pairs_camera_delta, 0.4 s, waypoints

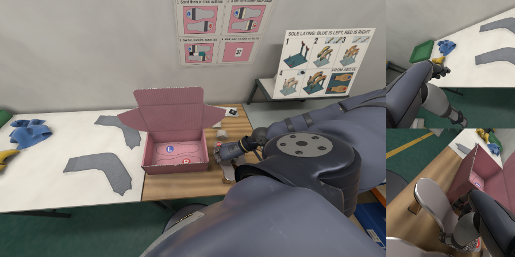R 153 166 619, 0 60 80, -100 6 -4, 35, tips 15 12 124, 14 81 125, 6 44 64, -10 41 57, -21 40 52. L -563 195 207, 0 60 80, 56 66 -50, 96, tips 15 12 123, 21 -106 124, 4 -106 125, -13 -107 122, -28 -104 102. Base. Head -34 53. Camera 655, 0 -60 -80

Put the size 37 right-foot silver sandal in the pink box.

R: position x=-1 y=-39 z=-52 rotation rx=+0.0 ry=-0.1 rz=+0.1 grip=-15 thumb thumb_x=+2 thumb_y=+30 thumb_z=-7 index index_x=+4 index_y=-29 index_z=-7 middle middle_x=+0 middle_y=+1 middle_z=-2 ring ring_x=-1 ring_y=+1 ring_z=-1 little little_x=+0 little_y=+1 little_z=-1 | L: position x=+0 y=+1 z=+0 | base forward=+0 left=+0 turn_left=+0.0 | head pan=+0.2 tilt=+0.0
